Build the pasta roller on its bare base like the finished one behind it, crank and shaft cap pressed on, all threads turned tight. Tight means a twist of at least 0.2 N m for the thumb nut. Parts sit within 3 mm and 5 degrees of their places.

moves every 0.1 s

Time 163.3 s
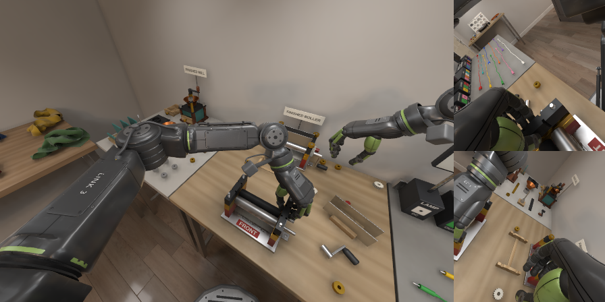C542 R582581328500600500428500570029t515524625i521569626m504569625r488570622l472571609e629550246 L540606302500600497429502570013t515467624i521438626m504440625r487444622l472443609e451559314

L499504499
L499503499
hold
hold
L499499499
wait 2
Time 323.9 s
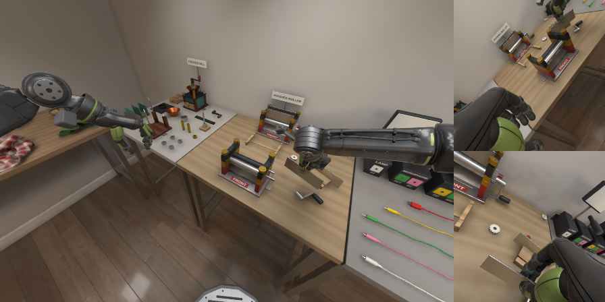C542 R571613345502600501582498558000t515539624i523552625m506552625r490542556l478541551e606539284 L430580339500600500419500442030t515476625i521431626m504431626r487431622l473429609e371548265

hold
B507500500
B519499500
B532499500
B541499500
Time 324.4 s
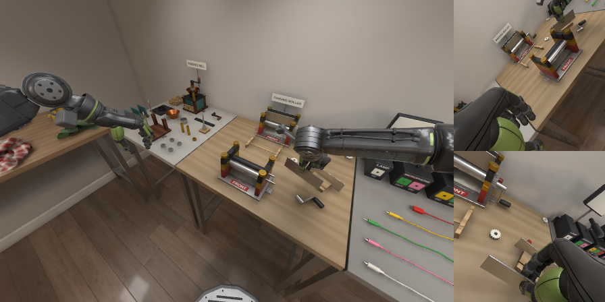C542 R571613346502600501582498558000t515539624i523552625m506552625r490543556l478541551e606539287 L430579340501600501419501442030t515476625i521431626m504431626r487431622l473429609e371549268

B545499500
B544498500
B539498500
B529499500
B516500500
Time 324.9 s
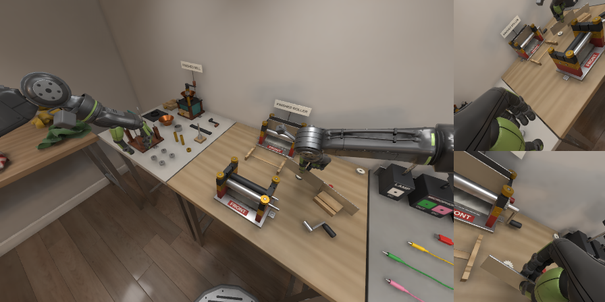C543 R570614343502600500582499558000t515539624i523552625m506552625r490543556l478541551e606539282 L429580338500600500419500442030t515476625i521431626m504431626r487431622l473429609e370548262

hold
hold
hold
hold
hold
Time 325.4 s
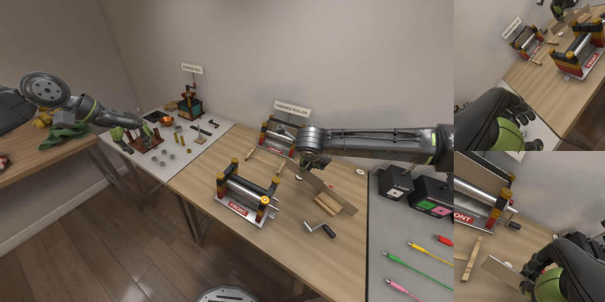C542 R571613345502600501582498558000t515539624i523552625m506552625r490543556l478541551e606539285 L430580340500600501419501442030t515476625i521431626m504431626r487431622l473429609e371549266

hold
hold
hold
hold
hold
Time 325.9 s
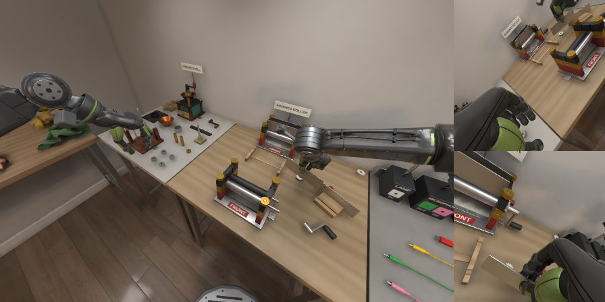C542 R571613345502600501582498558000t515539624i523552625m506552625r490543556l478541551e606539284 L430580339500600500419500442030t515476625i521431626m504431626r487431622l473429609e371548265

R492492497500499500500
R482484495500497500500
R471475492501495500500
R464470489501494499500
R461467488500494499500e480480509
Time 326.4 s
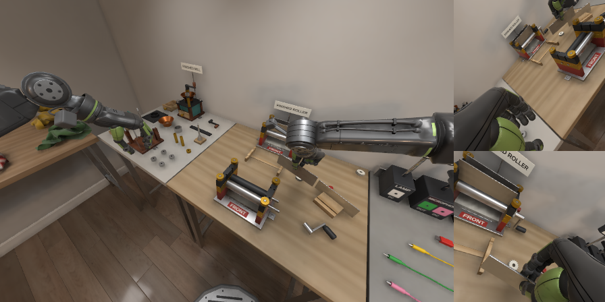C542 R559604342502600502578497563000t515539624i523552625m506552625r490543556l478541551e602534286 L430580339500600500419500442030t515476625i521431626m504431626r487431622l473429609e371548265

R460467488500494500500e476478509
R461467489500494500500
R460468489500493499500
R457476488500493499500
R455489486500493500500
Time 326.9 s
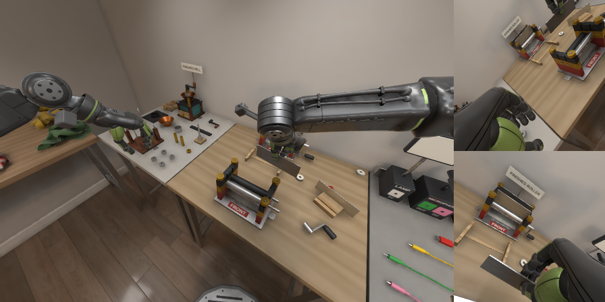C542 R536588336504600502569496572000t515539624i523552625m506552625r490543556l478541551e588524291 L430580339500600500419500442030t515476625i521431626m504431626r487431622l473429609e371548265

R456503487501493500500t502512496i499495498m499493496e466497514
R461515488501493500500e467502514
R474519492
R488517495500498500500
R497509498
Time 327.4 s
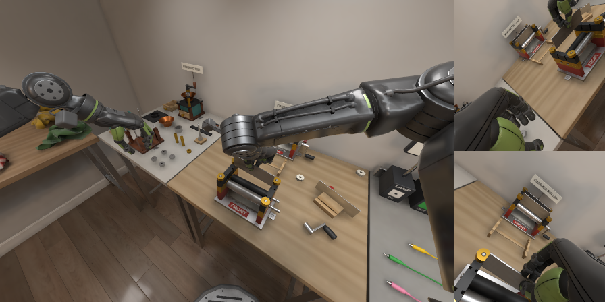C542 R519594331504600503562495578000t516539624i524552625m506552624r490543556l478541551e574526298 L430580339500600500419500442030t515476625i521431626m504431626r487431622l473429609e372548265

hold
R501499498500500501500
R501499498
hold
R502498500500497501500
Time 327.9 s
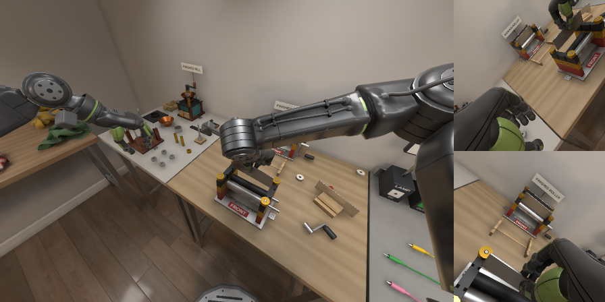C542 R518595331503600503562495578000t516539624i524552625m506552624r490543556l478541551e574526298 L430580339500600500419500442030t515476625i521431626m504431626r487431622l473429609e371548265

R502498500501494502500
R502498499501494502500
R502498499501495502500
hold
hold
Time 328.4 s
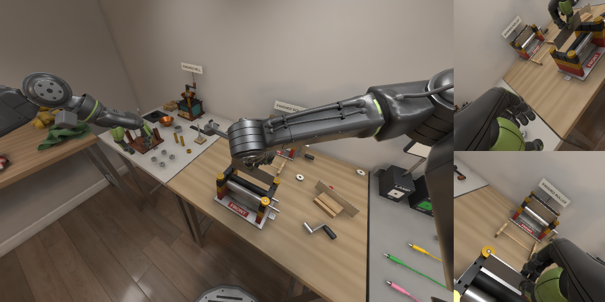C542 R518595331500600505555496584000t516539624i524552625m506552624r490543556l478541551e578527297 L430580339500600500419500442030t515476625i521431626m504431626r487431622l473429609e371548265

R501499499500500501500
Rt500512496m500494497
hold
hold
R501500499501500499500
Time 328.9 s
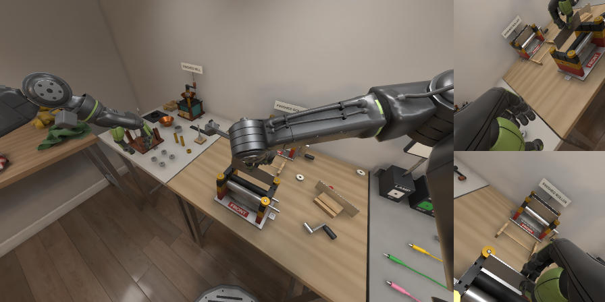C542 R519595331499600505555497584000t515539624i524552625m506552625r490543556l478541551e578527297 L430580339500600500419500442030t515476625i521431626m504431626r487431622l473429609e371548265

R501501499
R501502498501500499500
R501503498
R501503499
R501503499
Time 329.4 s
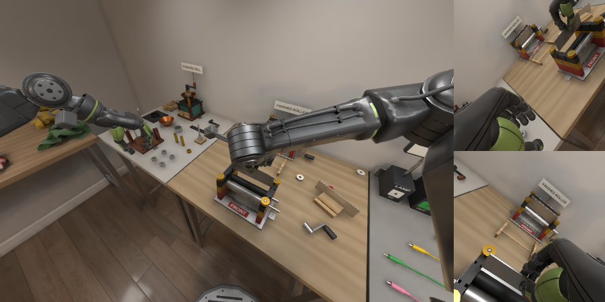C542 R519597331501600506555495584000t515539624i524552625m506552625r490543556l478541551e578527297 L430580339500600500419500442030t515476625i521431626m504431626r487431622l473429609e371548265

R500502498
R499501498
R500501499
hold
R502500500
